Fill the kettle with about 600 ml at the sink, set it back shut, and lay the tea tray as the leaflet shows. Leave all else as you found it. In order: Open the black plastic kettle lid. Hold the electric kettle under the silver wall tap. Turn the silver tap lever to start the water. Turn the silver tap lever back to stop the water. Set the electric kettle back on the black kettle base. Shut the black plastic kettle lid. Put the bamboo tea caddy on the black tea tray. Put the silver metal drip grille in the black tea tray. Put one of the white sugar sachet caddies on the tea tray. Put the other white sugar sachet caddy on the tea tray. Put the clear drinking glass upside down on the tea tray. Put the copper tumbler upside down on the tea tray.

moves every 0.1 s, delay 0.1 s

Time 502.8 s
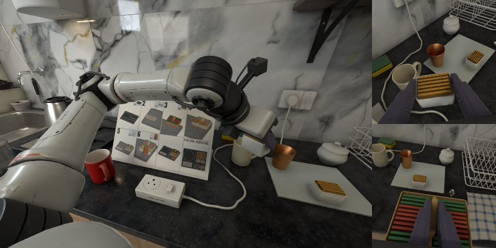C526 R608541260521564574596500473012e607533144 L549551333566564539550500414064e438524339 E545526

L470478501500517500500
L472479500500516500500
L477483500500512500500
L484488500500509500500
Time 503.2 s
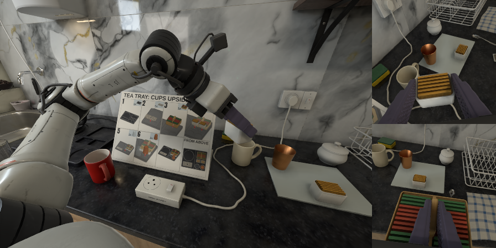C526 R608541260521564574596500473012e607533144 L537542333574564522529500404064e421531335 E545526

L492494500
hold
hold
hold
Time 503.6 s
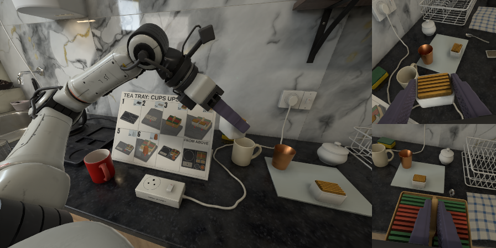C526 R608541260521564574596500473012e607533144 L535541333574564520525500403064e419532334 E545526

hold
B498500500
B494500499
B488500497
B481500495
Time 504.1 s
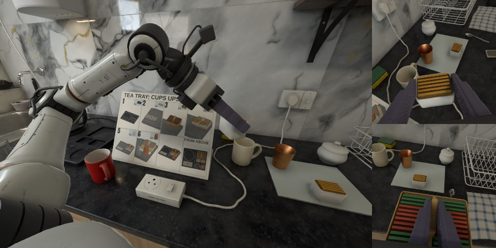C526 R608541260521564574596500473012e606533143 L535541333574564520525500403064e419532333 E545526

B474500494
B468500494
B463500493
B457501491
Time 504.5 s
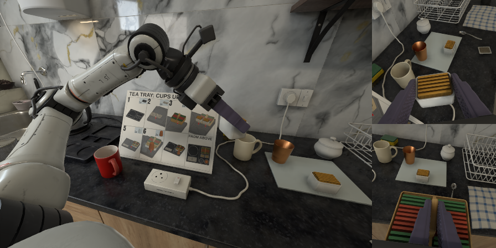C526 R608541260521564574596500473012e605533142 L535541333574564520525500403064e418532332 E545526

B452501489
B448501488
B444500488
B440500487
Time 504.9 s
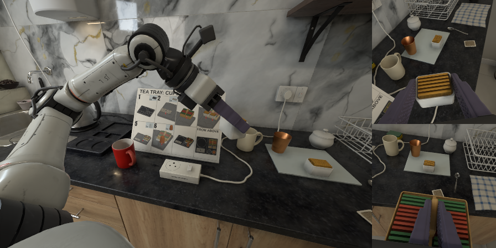C526 R608541260521564574596500473012e607533144 L535541333574564520525500403064e419532334 E545526

B436501486
B433501486
B431501486
B430501485
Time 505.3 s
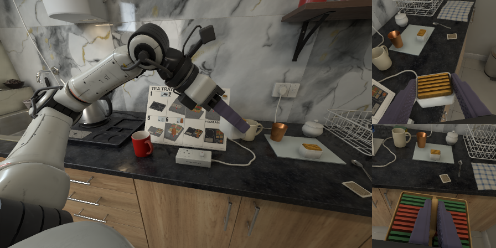C526 R608541260521564574596500473012e604533141 L535541333574564520525500403064e417532331 E545526

B429501484
B428501485
B428501485
B429501485
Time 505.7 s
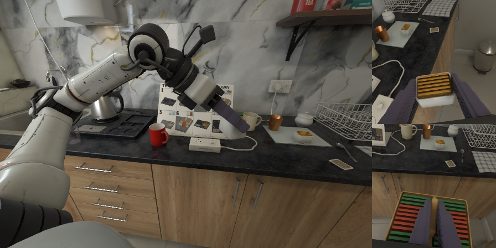C526 R608541260521564574596500473012e603533141 L535541333574564520525500403064e417532332 E545526

B431501485
B433501485
B435501486
B438501487
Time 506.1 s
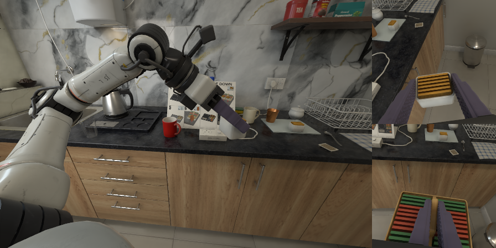C526 R608541260521564574596500473012e604533141 L535541333574564520525500403064e417532332 E545526

B442501488
B446500488
B450500489
B455500490
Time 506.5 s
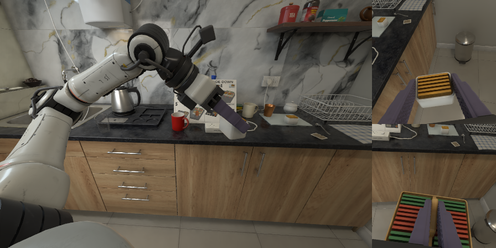C526 R608541260521564574596500473012e605533142 L535541333574564520525500403064e418532332 E545526

B460501492
B466501493
B472500494
B479500495
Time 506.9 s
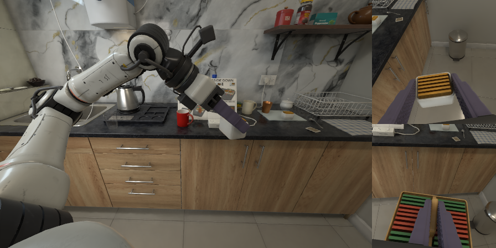C526 R608541260521564574596500473012e606533143 L535541333574564520525500403064e419532333 E545526

B485500496
B491500498
B497500500
B503500505
